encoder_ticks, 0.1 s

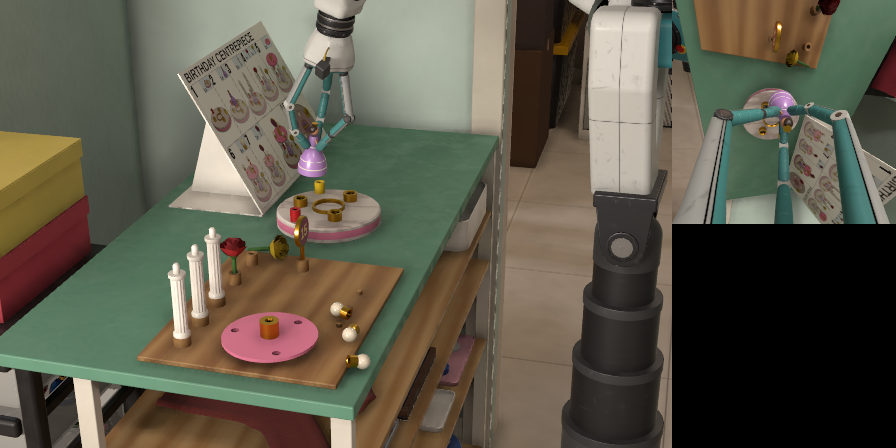R joints 115 24 -109 99 -84 79 -92, 527 -19 195, 23 -8 -97, 93 -27 24, 11, tips 0 -11 198, 10 6 198, -10 5 198. Torso joints 376. Camera -169 1614 813, 34 -85 -40, -93 -37 -2
3357,2320,813,3170,1090,2947,1005,11,0,-11,198,10,6,198,-10,5,198,376

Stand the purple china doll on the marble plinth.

3358,2337,752,3170,1043,2979,1250,0,0,-5,196,0,1,194,0,0,194,376
